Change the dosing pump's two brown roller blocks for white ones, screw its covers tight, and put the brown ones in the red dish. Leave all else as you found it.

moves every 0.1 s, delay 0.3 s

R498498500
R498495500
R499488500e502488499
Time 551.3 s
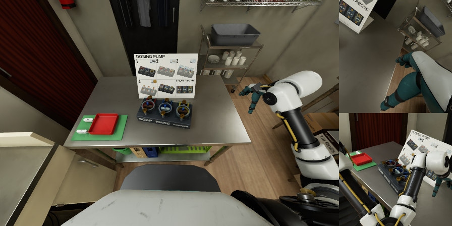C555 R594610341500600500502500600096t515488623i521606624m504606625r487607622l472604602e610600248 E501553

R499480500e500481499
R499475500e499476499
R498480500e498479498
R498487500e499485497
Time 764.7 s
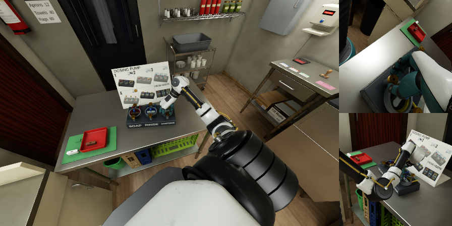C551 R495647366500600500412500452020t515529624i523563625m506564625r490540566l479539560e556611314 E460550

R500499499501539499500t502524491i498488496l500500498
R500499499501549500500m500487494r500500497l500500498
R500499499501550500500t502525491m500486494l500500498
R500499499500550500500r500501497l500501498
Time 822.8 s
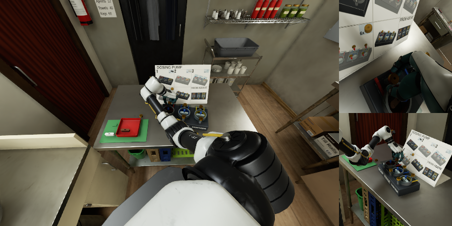C551 R499648393499600500596501530032t515523624i524570625m506570625r490541566l478539559e508616310 E460550

hold
R500498498500500500500
hold
hold
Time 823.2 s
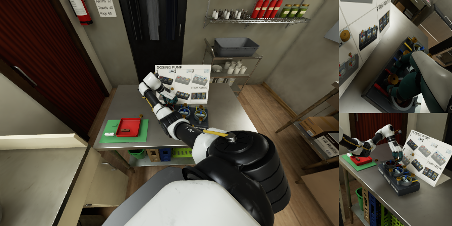C551 R499648392500600500600500500032t515523624i524570625m506570625r490541566l478539559e502607317 E460550

Rt500510500i499490500m500490500
Rt501507499i499498500m500498500l501500500
Rt500504500i500497500m500497500
Rt500502500i500499500m500499500
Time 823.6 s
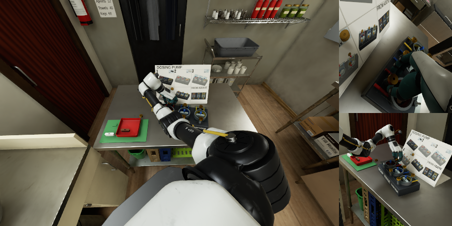C551 R499648392500600500600500500032t515523624i524570625m506570625r490541566l478539559e502607317 E460550

Rt501513497i499493499m500493498r500500499l500500499
Rt502523492i498488497m500488496r500500497l500500497
Rt503528489i498486496m499487495
Rr500500497
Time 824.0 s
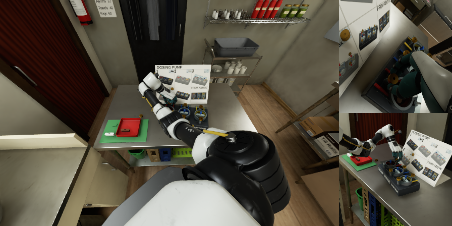C551 R499648392500600500600500500022t515528625i524565625m506565625r490541566l479539559e502607317 E460550

R501498499500488500500t503528490m499487495r500500497l501501498
R501498499500467500500l501501498
R501498499500450500500t503528489i498487495m500488495r500500497l501501498
R501498499500443500500r500500497l500500498
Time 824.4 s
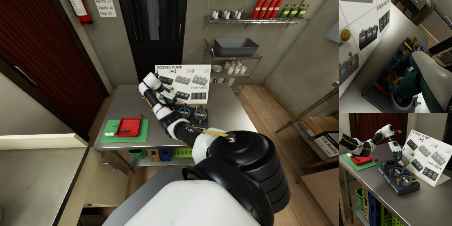C551 R499648392500600500600500501018t515530624i523563625m505563625r490541562l479539556e502607317 E460550

R501498499500441500500
R500498499500441501500t502528489r500501497l500500498
R500498500501441501500
R500498500501441501500
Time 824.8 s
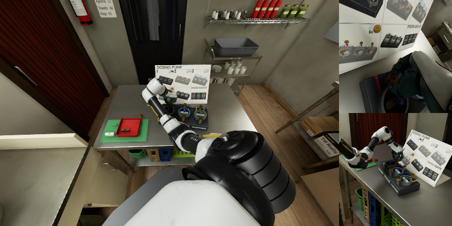C551 R499648393500600499576500565017t516530624i523563625m506561625r490541559l479540554e512620308 E460550

R500498499500441500500r499501499l500501499
R499498499500442500500
R499498499500444501500
R499498499499448502500
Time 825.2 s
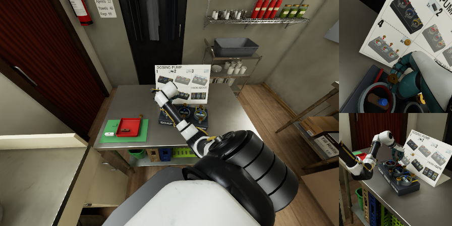C551 R499648393501600500503500600017t516530624i523563625m506561624r491541557l479540552e533626303 E460550

R499498498499449502500
R499498498499451501500t500527489i499485495r500501499l500501499
R499498498500452501500
R499498498499453501500
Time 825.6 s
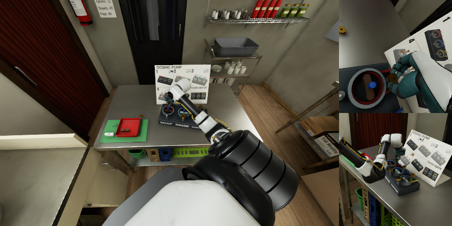C551 R499648393501600500433501574017t516530624i523564625m506561624r490542556l478541551e554617308 E460550

R500498498499452501500
R499498498499454501500
R499498498500470501500t502523492i497488496m500490496
R499498497500488500500t502520493i497489496m500491496
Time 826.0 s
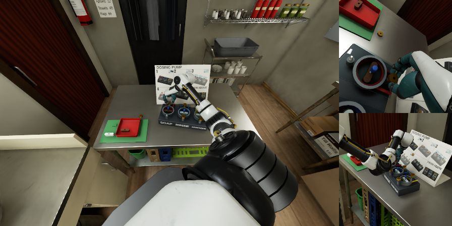C551 R499648393501600500401501515017t514531624i525563625m506562625r490543555l478542550e554609317 E460550

R500498497t503523492m500491496
Rt503526491i498487496m500489496
Rt503521493i499490497m500491497
Rt501507498i500496499m500497499
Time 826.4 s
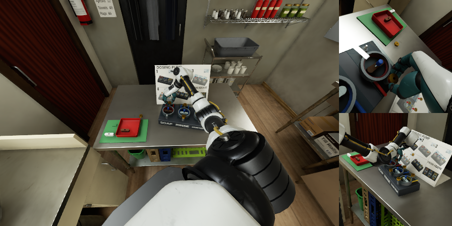C551 R499648392500600500402500479017t513530624i523563625m506562625r490543555l478542550e543604324 E460550

R500498498500504500500t500499500i500501500m500501500
R500498498500520499500t500497500i500503500m500503500
R501498498501538499500t500496500i500506500m500505500
R501498498501547500500t501494500i500508500m500507500r500498504l500498504
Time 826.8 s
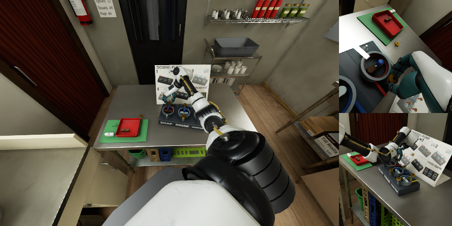C551 R499648392500600500402500480019t514529624i524563625m506562625r490543555l478542550e542604324 E460550

R500498498501548501500t501496500i500504500m500507500r500499503l501497504
R499498499501548500500t501498500m500504500r500498507l500499504
R498498499501547500500t501500500m500501500r500499504l500500502
R498498499501548500500m500499500l500500502
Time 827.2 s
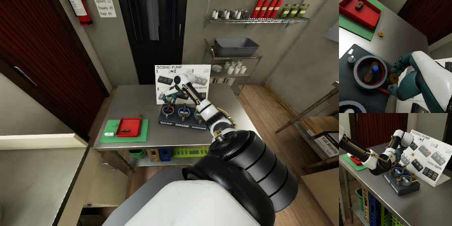C551 R499647393501600499405501531031t514524624i524570625m506569625r490542557l478541552e554609317 E460550

R498499499501551500500r500500502
R499499500500554500500r500500502l501500502
R499498500500556499500r500500502
R499498499500558498500r500500502l500500502
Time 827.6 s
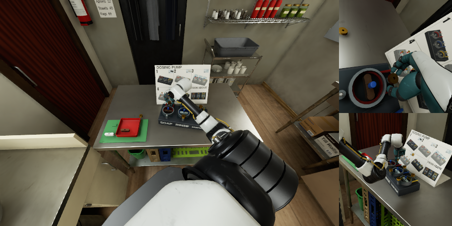C551 R499647392500600499446500584033t515523624i524570625m506571625r490540562l478540556e555617308 E460550

R498498499500559498500r500500502l500500502
R499498499500559498500
R499498499500558498500
R499498498500559499500l501499501
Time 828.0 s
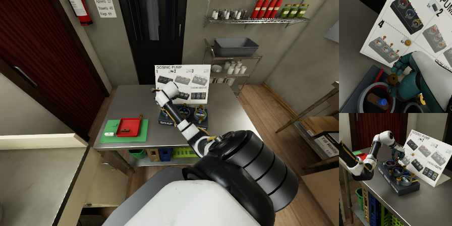C551 R499647393499600499523501597032t515523624i524570625m506571625r490540565l478540558e534626302 E460550

R499498498500559499500
R500498499500557499500
R500497498500545498500
R500496498500523499500
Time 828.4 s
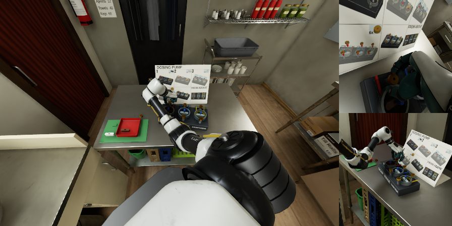C551 R499648393499600500587501549032t515523624i524570625m506571625r490540566l479539559e512620308 E460550

hold
hold
hold
hold
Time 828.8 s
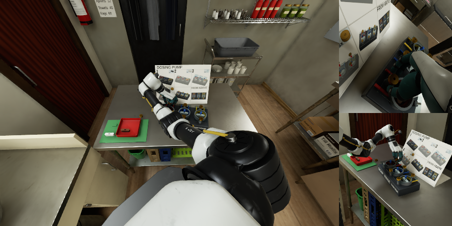C551 R499648392500600500600500500032t515523624i524570625m506571625r490540566l479539560e502607317 E460550

Rt500506500i500495500m500495500
Rt500503500i500499500m500499500
Rt501512497i499495499m500495498r500500498l500500498
Rt500504500i500496500m500495500r500500501l500501500
R500498498t500498500i500497500m500496500r500500501l500500501
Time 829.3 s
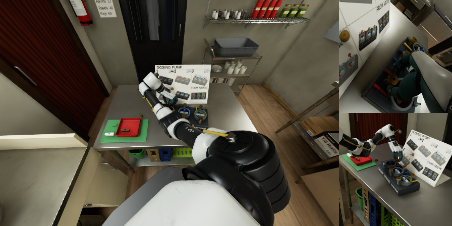C551 R499647393500600500600500500031t515524624i524569625m506570625r490540566l479539560e502607317 E460550

Rt500497501i500498501m500498501r500500501l500500501
Ri500496500m500503500
hold
Rt501511498i499496499m500496499r500500499l500500499
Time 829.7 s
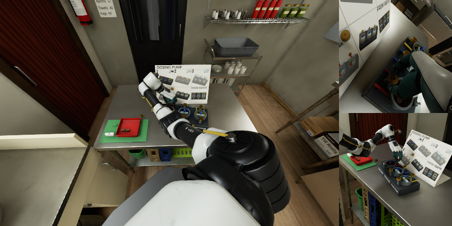C551 R499647393500600500600500500022t515528624i524565625m506565625r490540566l479539559e502607317 E460550

Rt502520494i499493497m500490497r500500497l501500497
R499498498500496500500t501513496i499496498m500493498
R500498499500478500500t501512497i499494498m500495499r500500497
R500498499500458500500t501515495i499492497m500493497r500500497l501500497
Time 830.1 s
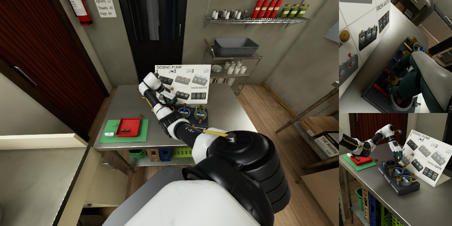C551 R499647393500600500600500500023t515526624i524562625m506566625r490540566l479539560e502607317 E460550

R501498498500446500500t501517495i499491497m500492497
R501498498500442500500t501519494i499490497m500491497r500500497
R501498499500441500500t501522492i498489496m499490496r500500497l500500498
R500498499500441500500t501525491i498488496m499489495l500500498
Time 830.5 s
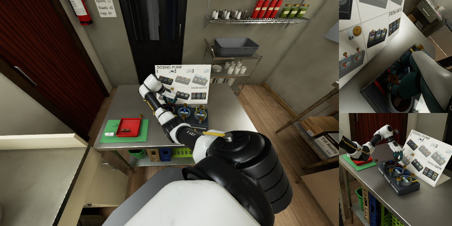C551 R499648393500600500596500529019t516529624i524563625m506563625r490540562l479539556e506614312 E460550

R500498499500441501500r500501497
R500498499500442501500t500525491l500501498
R501498499500443501500
R500498499500443501500
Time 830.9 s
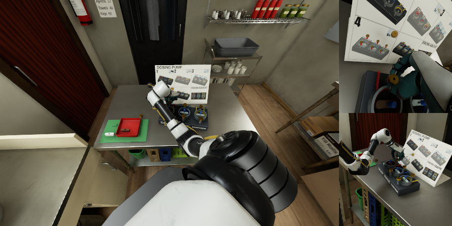C551 R499647393501600499543500590017t517529624i524562625m506562624r490540559l479539553e524625303 E460550

R500498498500446501500r499501499l500501499
R500498499499449501500
R501498499499451501500
R501498499499452501500t500524491r500502499l500501500
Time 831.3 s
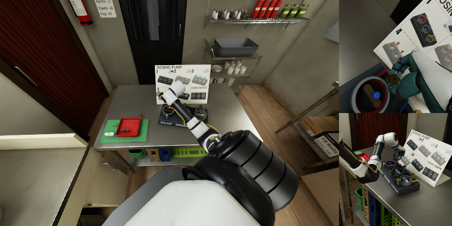C551 R499647393501600500463500593017t516530624i524562625m506562624r491541557l479540552e548622305 E460550

R501498499499453501500
R501499500499453500500
R501499500499452500500
R500498499499461501500
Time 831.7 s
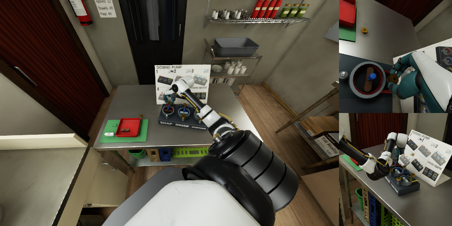C551 R499647392501600500411501546017t516530624i524562625m506563624r490542556l478541551e557611313 E460550

R500498499499480501500
R500498499499494500500
hold
hold
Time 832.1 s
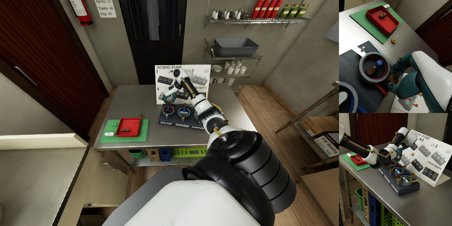C551 R499648393500600501401500484017t515530624i524562625m506563624r490543556l478542551e544605324 E460550

Rt500512496i499494498m500494497
R500498499500504500500t501500500i500500501m500499500
R500498499500521499500t500498500i500502500m500502500
R501498499500538499500t500496500i500504500m500504500
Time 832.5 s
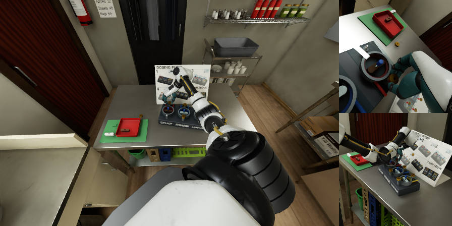C551 R499647393500600500402500479017t515530624i524562625m506563624r490543556l478542551e542604325 E460550

R501498498500547500500t499495500i500506499m500506500r500499502l500499501
R500498498501547501500i499506500m500506501r500497503l501497503
R499499498501547501500i499505500m500503501r500498506l500499504
R498499498500548500500i499502500r500499504l500499503
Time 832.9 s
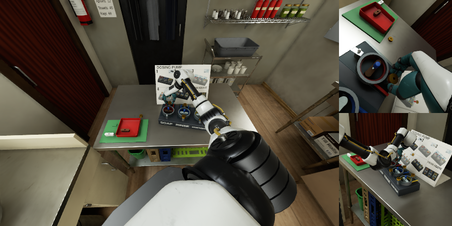C551 R499647393501600500400501506022t515527624i525565625m506565624r490543556l478542551e550607320 E460550

R498499498500549500500r500500503l500501504
R498499499500551500500i500499500r500500502l501499504
R499499499500554500500r500500502l501499504
R499499499500556499500r500500502
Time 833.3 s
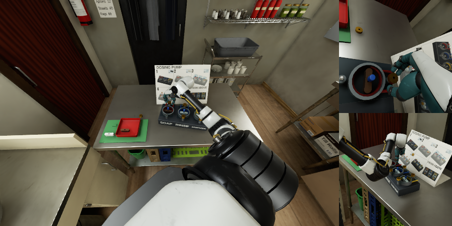C551 R499647393500600500426501567032t515523624i524571625m506570625r490541561l478540555e557614310 E460550

R499499499500557498500r500500502
R499500499499559499500r500500502
R498500499499559499500r500500502
R498499498499560499500
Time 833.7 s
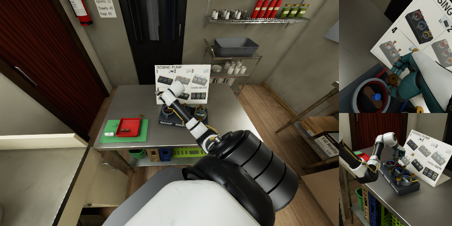C551 R499647393499600500492500600032t515523624i524570625m506570625r490540563l479539559e541624303 E460550

R498498498499559498500
R499498498499558498500
R499498498499557499500
R500497497499544499500
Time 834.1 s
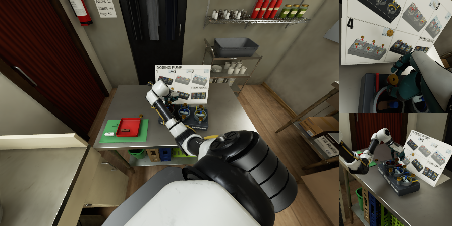C551 R499647393499600500568501573032t515523624i524570625m506570625r490540566l479539559e517623305 E460550

R500497497499523499500
hold
hold
hold
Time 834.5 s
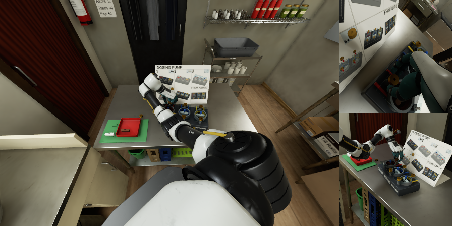C551 R499647393500600500600500506032t515523624i524570625m506570625r490540566l479539559e503609316 E460550

hold
Rt500505500i500496500m500494500
Rt500502500i500499500m500499500
Rt501511498i499496499m500495498r500500499l500500499
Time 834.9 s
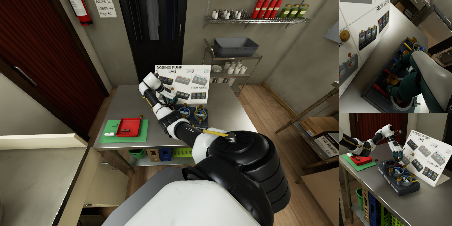C551 R499647393501600499600499500032t515523624i524570625m506570625r490540566l479539559e502607318 E460550

Rt500503500i500496500m500495500r500500501l500500501
Rt500499501i500497501m500496501r500500501
Rt500496501m500500501r500500501l500500501
Ri500496500m500503500
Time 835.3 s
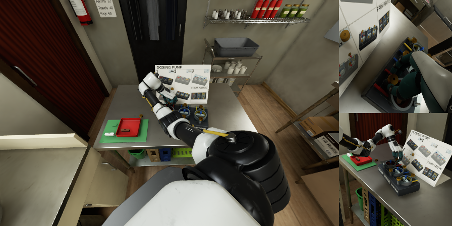C551 R499647393501600499600499500023t515528624i523567625m506566624r490540565l479539559e502607318 E460550

Rt500505499i500497499m500497499r500500499l500500499
Rt501516496i499493498m500491497r500500497l501500498
Rt502526492i498489496m500486495l501500497
R499498498501497500500t502521493i499491497m500490496r500500497
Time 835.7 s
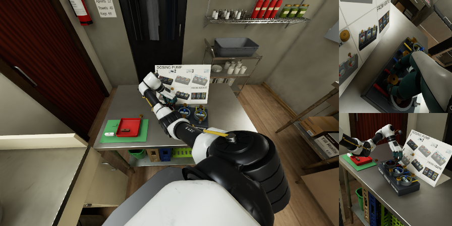C551 R499647393501600499600499500025t515525625i524564626m506566625r490540566l479539560e502607318 E460550

R500498499501478501500t502519494i499491497r500500497l501500497
R500498499500457501500r500500497
R500498499500445500500t502519494i498490497m499490496r500500497l501500497
R500498499500442500500t502522492i498489496m499488495r500500497
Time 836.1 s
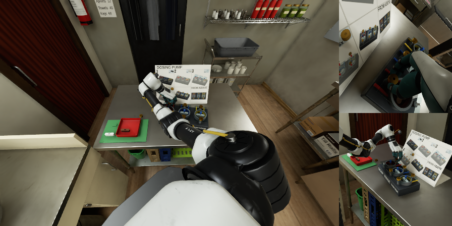C551 R499648392501600500600499504018t516530624i524563625m506562625r490540563l479539557e502607317 E460550

R500498499500442500500t502525491i498488496m499487495l500500498
R500498499500441500500t502526490i498487495r500501497l500501498
R500498499501442501500
R500498499500442501500
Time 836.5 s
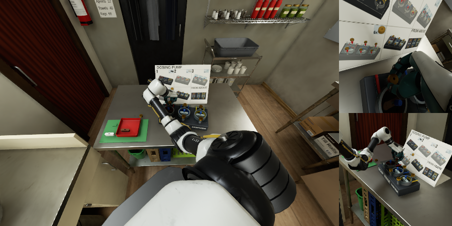C551 R499647393500600499568501573017t516530624i524562625m505562625r491540560l480539554e514621307 E460550

R500498499500442501500t501526490r499501499l500501499
R500498499500443501500
R500498498500446501500
R500498498499449501500r500501499l500501499
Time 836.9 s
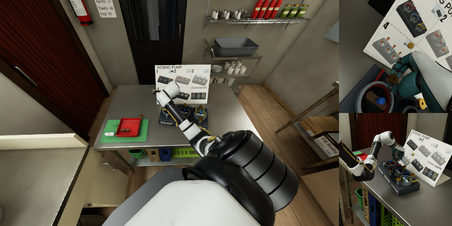C551 R499647393501600500493500600017t516530624i524562625m505561625r491541557l479540552e536625303 E460550

R500498499499451501500
R500498499499452501500
R500498498499454500500
R500498499499453500500
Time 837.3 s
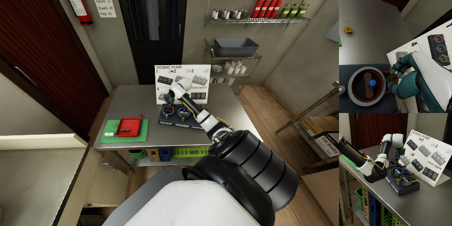C551 R499647392501600500426501567016t516530624i524563625m505561625r490542556l479541551e555616308 E460550

R500498499499452500500
R500498498499461501500
R500498498500479501500
R500498498500494500500t500525491m501488494r500501500
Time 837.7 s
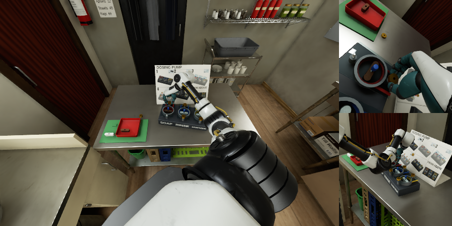C551 R499647393501600500400501506016t516530624i524563625m505561625r490542556l478542551e552608318 E460550

hold
hold
Rt500513496i499493498m500493497
R500498498500504500500t501500500i500501500m499499500r500499500
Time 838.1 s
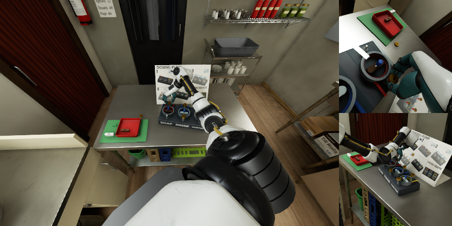C551 R499647392500600500402500479017t515530624i524562625m505561625r490543556l478542551e543604324 E460550

R501498498500520499500t501498500i500503500m499502500
R501498498500538499500t501497500i500505500m499504500
R501498498501548500500t501495500i499507500m500508500r500499502l500499501
R500498498501549501500i499507500m501508500l501497503
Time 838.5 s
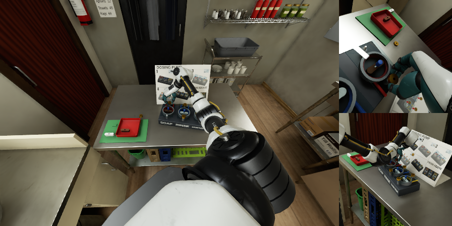C551 R499647392500600500401500484019t514528624i525563625m505562625r490542556l478542551e543605324 E460550

R499498499501548501500t500497500i499503500m501505500r500499506l500498505
R497498499500548500500m501501500r500499504
R498499499500549500500l500500502
R498499499501552500500r500500502l500501503
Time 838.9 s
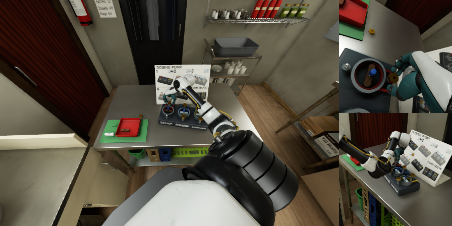C551 R499647393501600500412501548032t516524624i524571625m505571625r490541558l479540553e556610314 E460550

R499499499501554499500
R499498499500556499500r500500502
R499499499500556499500r500500502l500500501
R499499499500556499500
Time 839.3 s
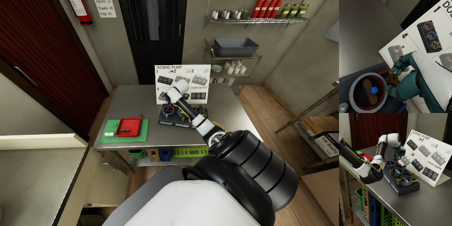C551 R499647393499600500465500594032t515523624i523571625m506571625r491540562l478540557e551620306 E460550

R499499499499555498500r500500502
R499498499499555498500l501499501
R498498498500550498500
R498498498500530499500
